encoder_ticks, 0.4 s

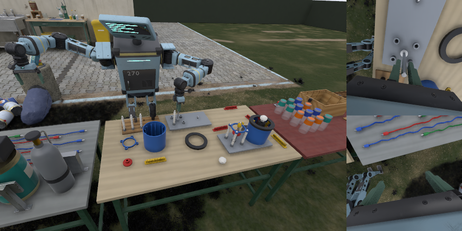R joints 67 119 -52 87 109 -90 -25, 223 -709 329, 0 0 -100, 0 -100 0, 110. L joints 106 56 -97 118 -97 82 155, 423 255 142, 0 0 -100, 100 4 0, 20. Torso joints 460. Base. Camera 1403 -49 833, -78 21 -59, 23 97 4
2810,3400,1460,3042,3290,1024,1766,110,3249,2684,944,3385,942,2976,3807,20,460,0,0,2048

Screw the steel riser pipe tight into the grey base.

2809,3400,1460,3042,3290,1025,1767,110,3260,2682,928,3382,948,2968,3194,0,460,0,0,2048
